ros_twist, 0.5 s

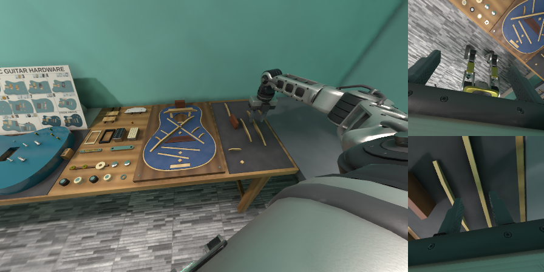R 432 -543 52, 0 1 -100, -47 -88 0, 43. L 458 159 497, 0 0 -100, 0 -100 0, 110. Base. Head -31 46. Camera 109 -41 492, 59 -35 -72, -51 -86 0

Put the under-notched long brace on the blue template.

right_twist: {linear: {x: -0.004, y: -0.014, z: -0.024}, angular: {x: 0.01, y: 0.00, z: 0.04}}
right_gripper: {position: 0.043}
left_twist: {linear: {x: 0.000, y: 0.000, z: 0.000}, angular: {x: 0.00, y: 0.00, z: 0.00}}
left_gripper: {position: 0.110}
cmd_vel: {linear: {x: 0.000, y: 0.000}, angular: {z: 0.000}}
head: {pan: 0.00, tilt: 0.00}
